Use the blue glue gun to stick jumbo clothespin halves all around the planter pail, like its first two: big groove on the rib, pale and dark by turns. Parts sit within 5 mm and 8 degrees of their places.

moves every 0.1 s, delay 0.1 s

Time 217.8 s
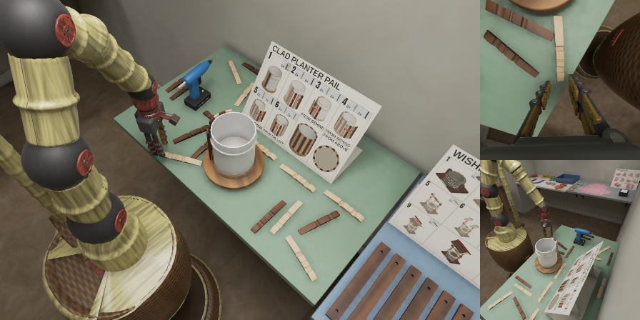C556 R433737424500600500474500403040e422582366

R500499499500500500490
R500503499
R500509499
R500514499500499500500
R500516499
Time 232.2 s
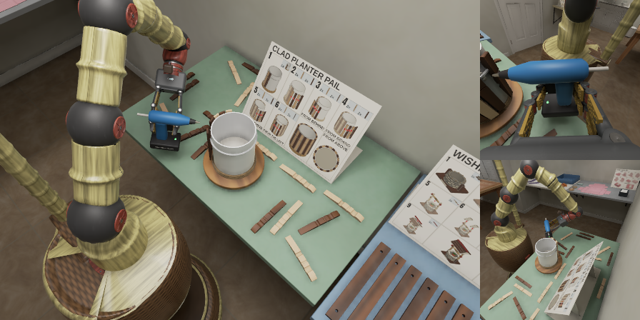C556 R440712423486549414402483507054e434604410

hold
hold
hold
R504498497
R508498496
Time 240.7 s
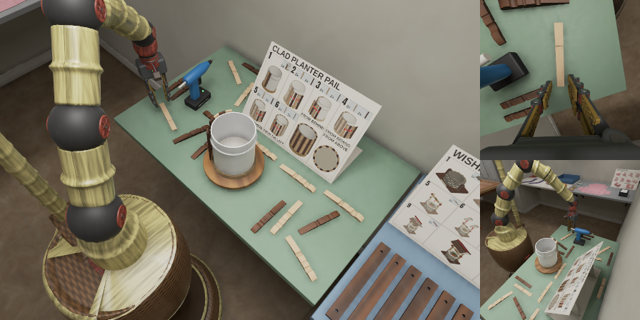C556 R426738480502600496411500454036e420599404

R500502499500500500496
R500507499
R500511498
R500512497
R500509497
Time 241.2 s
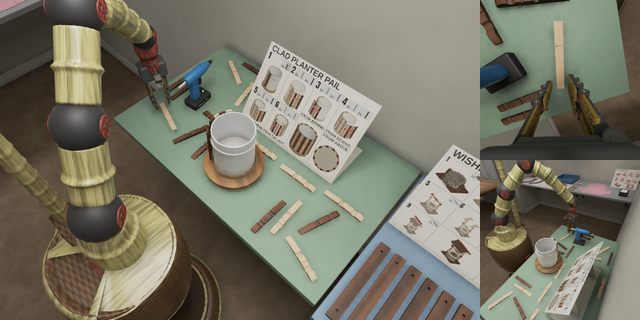C556 R426742480502600496411500454033e420600406

R501505498
R501501499
hold
hold
R500498499500500500484
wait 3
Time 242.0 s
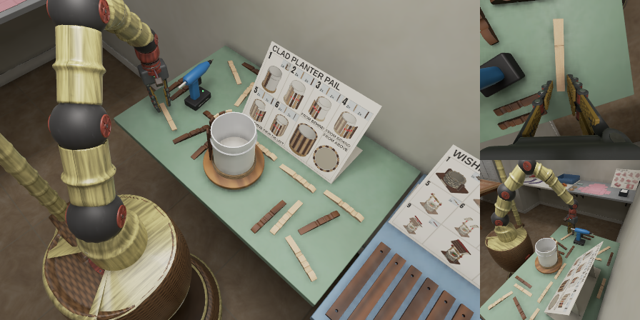C556 R426744480502600496411500454032e420602407

hold
hold
hold
hold
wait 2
R500493498
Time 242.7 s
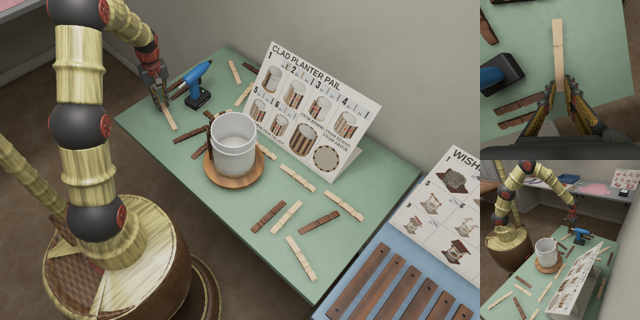C556 R426744480502600496411500454018e420602407

R501487496499499499500
R506481488494496496500
R512481478487492493500
R519487467480487488500
R525493459475484483500
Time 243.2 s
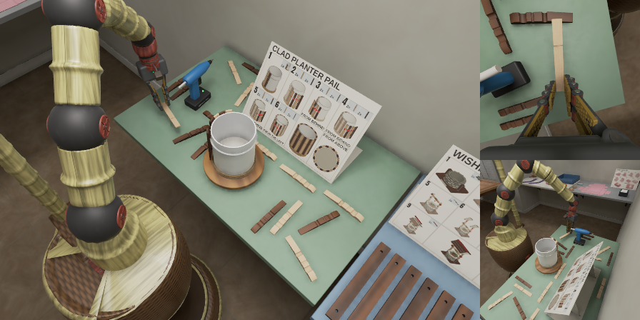C556 R428738476508599487414500449018e420600405

R528495455474482479500
R529495454475481476500
R529495454476481474500
R528495454477482473500
R528495455479482472500
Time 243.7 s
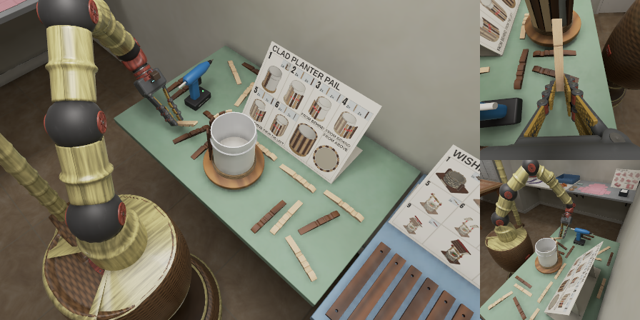C556 R444736451554572456437500422018e412606412

R529495456481481470500
R528494456484481469500
R528495457486481469500
R528495461489483472500
R527496467492486477500
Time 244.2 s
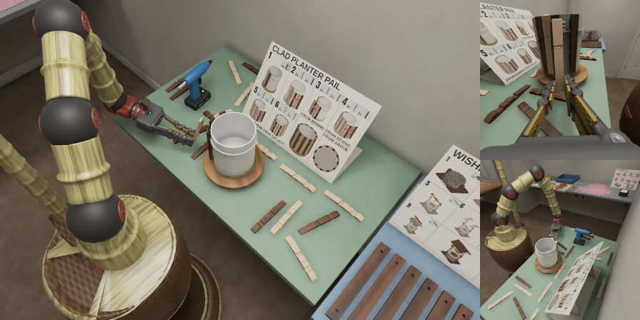C556 R459734429592520466465500406018e402619420

R522497478495492485500
R516498487498496493500
R508499495
R503499497500500499500
Re498502511
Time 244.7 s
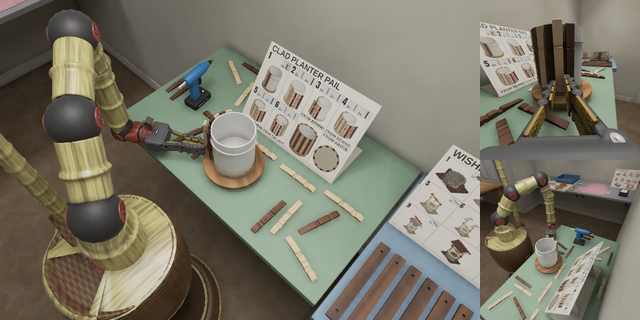C556 R467734421597501476476500403018e402629425

hold
hold
R500498498
R501499497500499500500
R503500495
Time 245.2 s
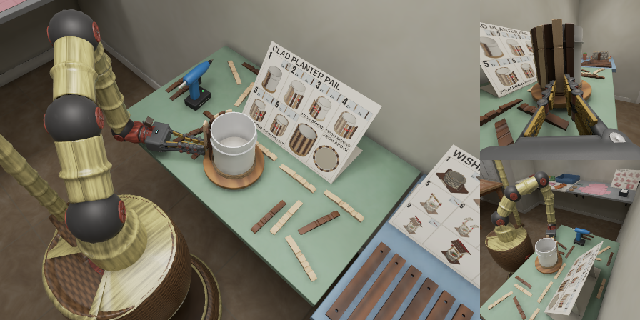C556 R467734421597500475475500403018e402629426

R504500495500499499500
R505499496
R504499497
R504499497
hold
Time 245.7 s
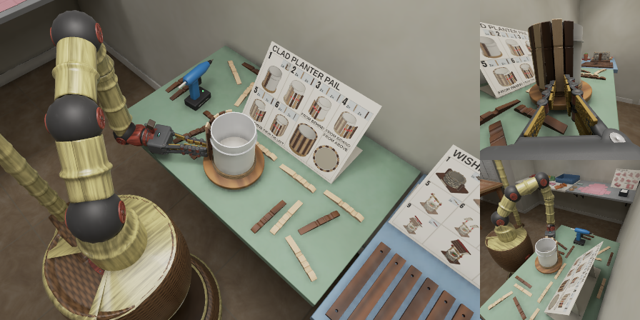C556 R470734420597499477477500403018e403630427

hold
R501498499
hold
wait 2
R501498498
hold
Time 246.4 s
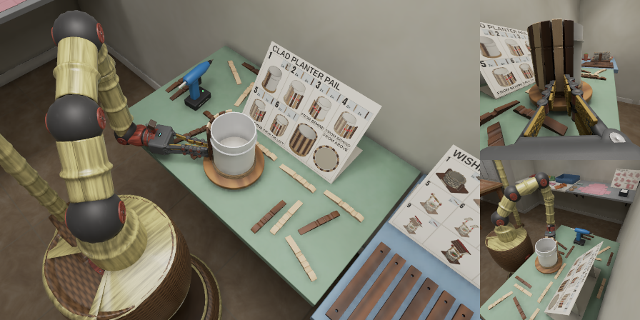C556 R470734419597499477477500403018e404630427

hold
R501499499
R500499499
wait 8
R501498498
hold
hold
hold
hold
hold
hold
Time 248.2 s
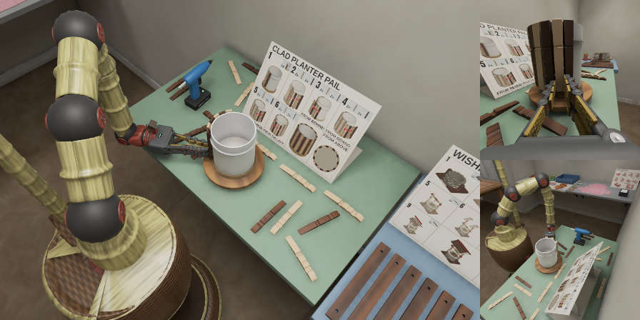C556 R471734419597499477477500403018e405630427

hold
R500499499
hold
hold
R500499499500500500509
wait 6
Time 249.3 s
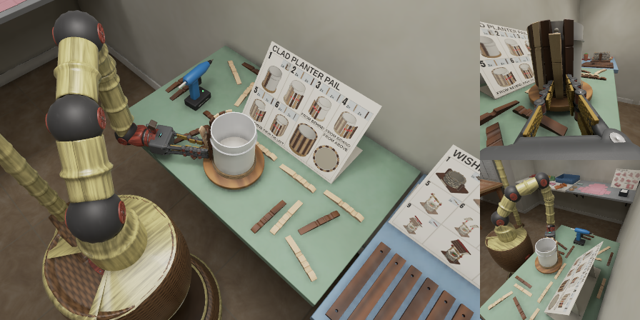C556 R471734419597499477477500403028e405631427

hold
R499498499
R496498500
R490498501
R481499503
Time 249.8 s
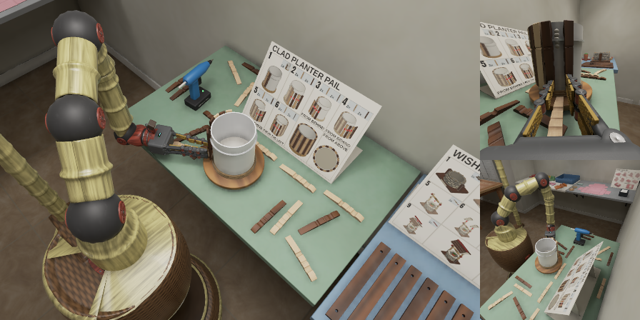C556 R470734420597499477477500403028e404630427

R477499504
R478499504
R485498502
hold
R500499499
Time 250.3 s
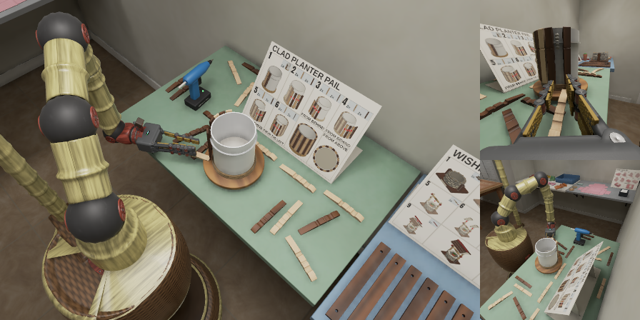C556 R460734422597499477477500403028e396631426

R501499499
hold
R498496499
R496492499
R492488500501499504512
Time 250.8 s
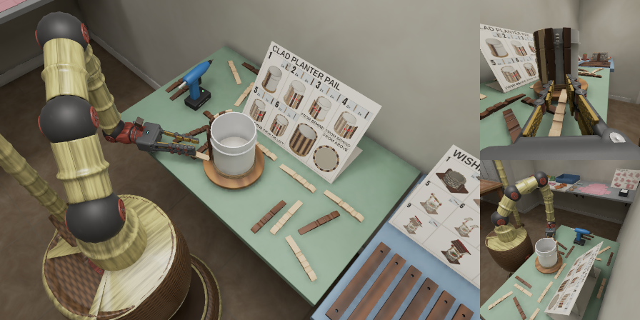C556 R459734422597499477477500403028e395631426

R488485502503499511500
R484485503505500521500
R483490503508501533500
R483496503510501542500
R482498504511501547500
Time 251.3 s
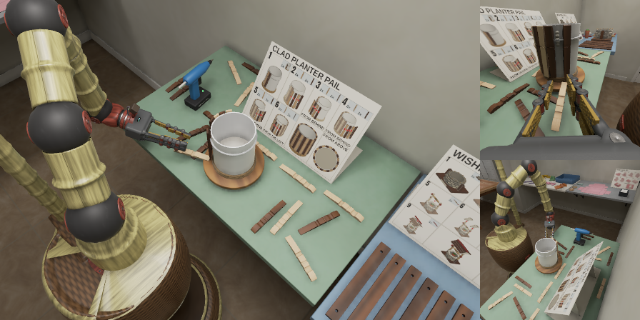C556 R453729423593528478477500403031e397608409

R480499504510501549500
R479498505510501548500
R481498506510501544500
R485497506509500535500
R490497504506500524500
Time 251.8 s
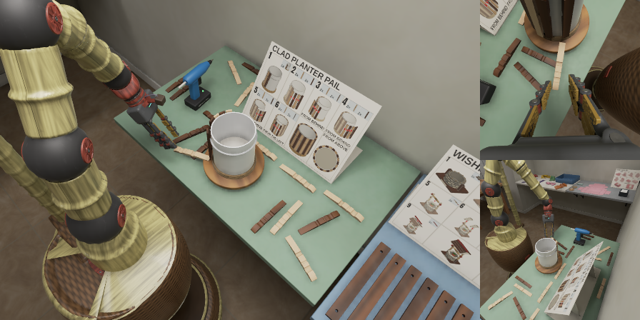C556 R442728426535593491477500403040e416582371

R495498501503500512500
hold
hold
hold
hold
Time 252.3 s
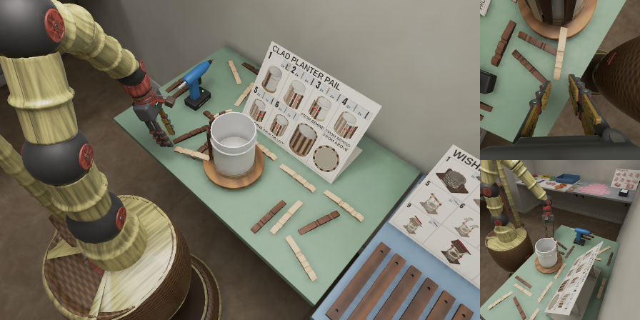C556 R440728427521598495478500403040e419579364

hold
R496497500500500503500
R490495501501500506500
R483491502503501510500
R478489503503501513500
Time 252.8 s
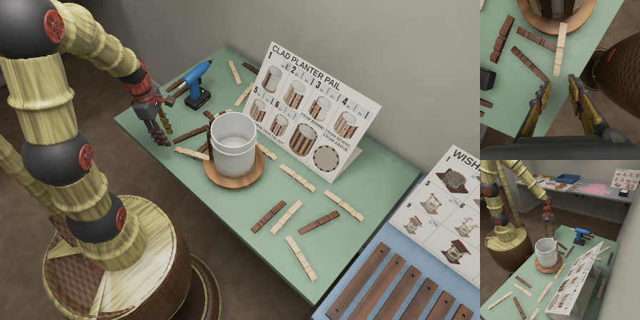C556 R438727428515599496477500403040e419579363

R480490503503500512500
R486493503502500509500
R493496501501500505500
hold
hold
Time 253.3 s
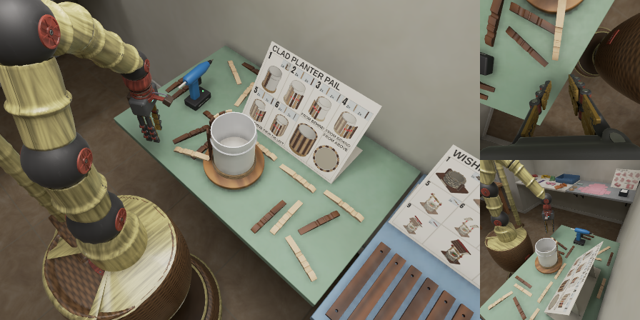C556 R430724430500600500477500403040e420578359

R500498498
R501498498
R505498498
R511499497
R519499495
R525499494
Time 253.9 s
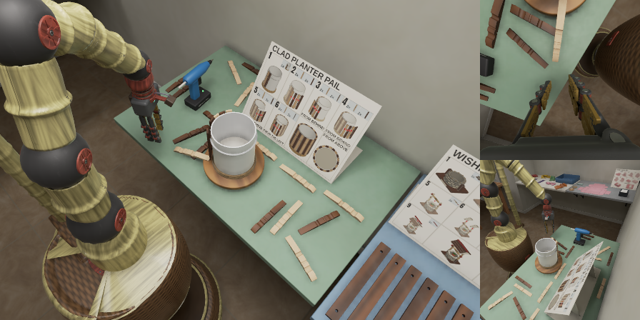C556 R432724429500600500477500403040e420578359

R523498494
R516498495
R507498497
hold
hold
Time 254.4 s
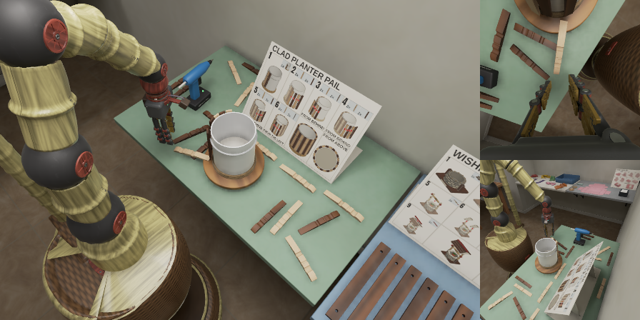C556 R442724427500600500477500403040e423578359

R502489499
R505476498
R509456497
R511443496
R513434497
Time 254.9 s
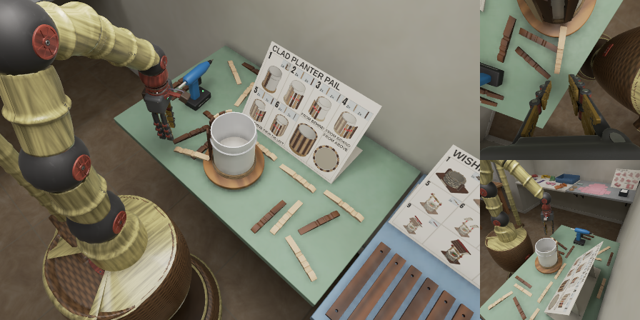C556 R444715427500600500477500403040e421576351

R512437496
R510450497
R506467498
R503484499
hold
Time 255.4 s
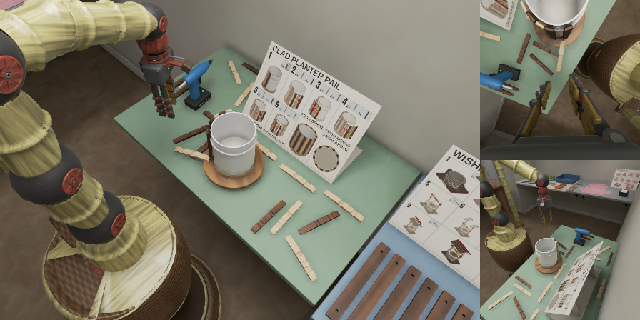C556 R449687426500600501477501403040e416575336

hold
hold
R499506499500501500496
R498517500500502499500
R495533502500504498500
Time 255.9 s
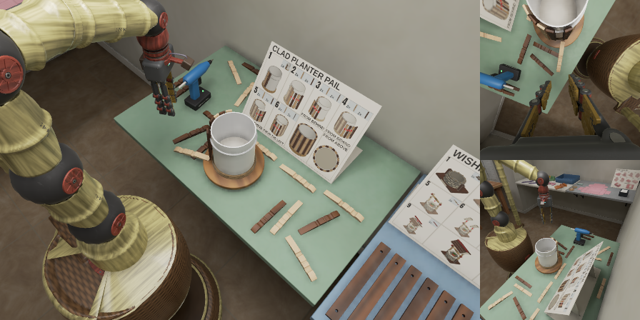C556 R449687426500600500477500403040e417575337

R493545504500506498500
R492553505500507498500
R492555505500508498500
R492556504500507497500
R493554503500507497500e509510547
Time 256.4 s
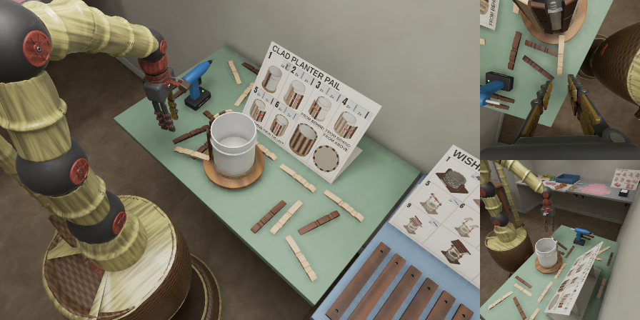C556 R446711429503600498466499406036e421577352

R494548502500505498500e509511545
R496541501501504499500e508512539
R498528500e506510527
R500516498e504507516
Re502503507
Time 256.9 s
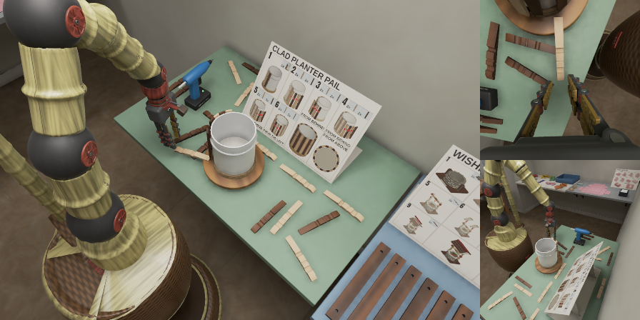C556 R443735431506600496458499409036e425582372

R500501498
hold
R500499499
hold
hold
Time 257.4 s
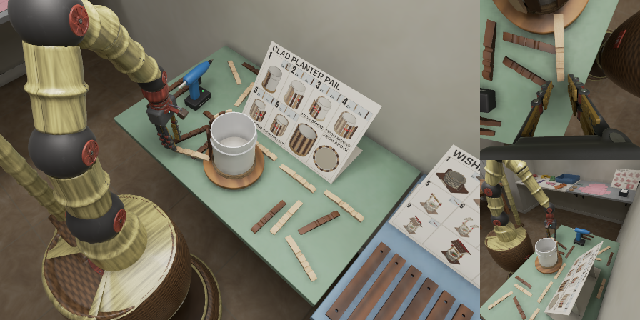C556 R443737431506600497458500409036e425582373

R500503499500500500491e500507501
R500508499
R500514498
R501515499
R501514498
R501509499
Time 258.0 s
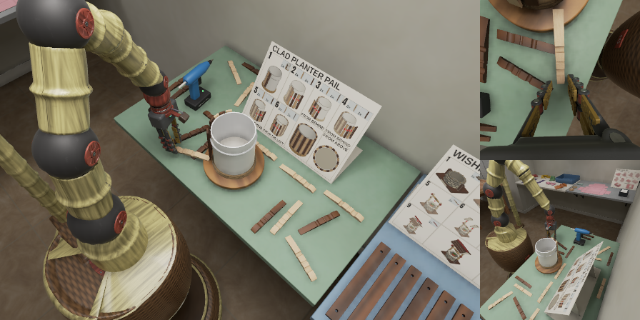C556 R443743430506600497458500409033e426586377

hold
R500500498
hold
R500499498500500500491
hold
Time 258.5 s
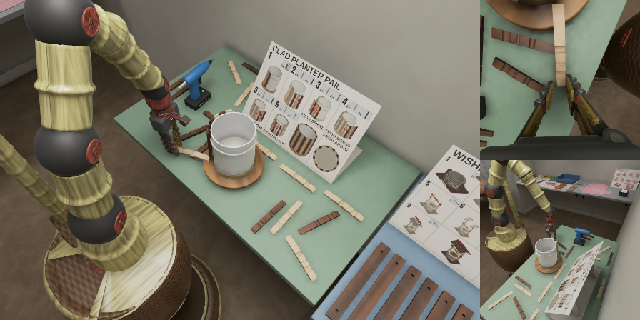C556 R444745430506600497458500409027e427587379

hold
R500498499
hold
hold
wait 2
R499492499
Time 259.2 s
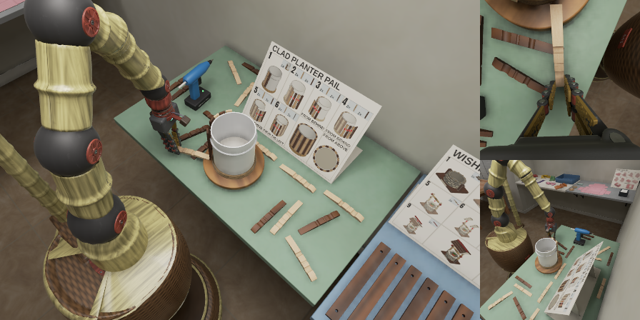C556 R444746430506600497458500409019e427587379

R499485501501501501500
R496475507502503504500
R492467516504506509500
R487463531509511515500
R483464542513516521500
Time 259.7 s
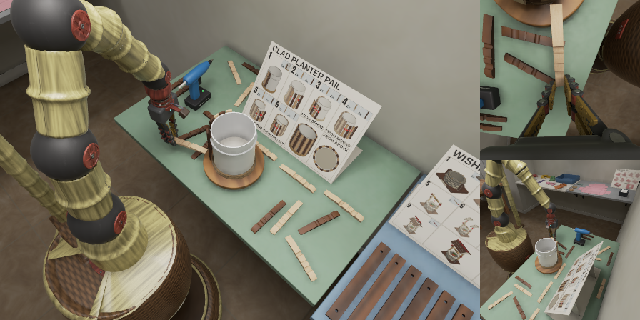C556 R441735435498600501453500412019e426584372

R481465550516518524500
R481464553519519524500
R481463553521519523500
R480463552523519522500
R481463553525519521500
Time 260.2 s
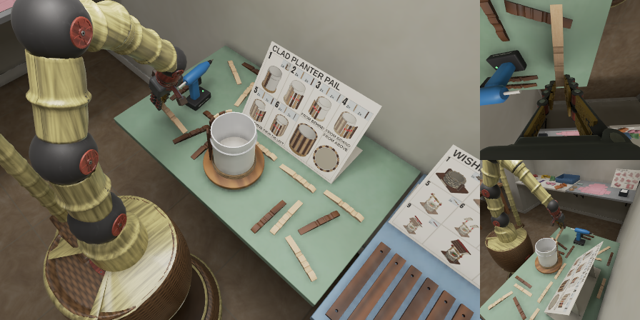C556 R432719459468589532429500430019e428582367

R483466550526518519500
R488476538526514517500
R493488525526510516500
R496500515528507516500
R500511507532505517500
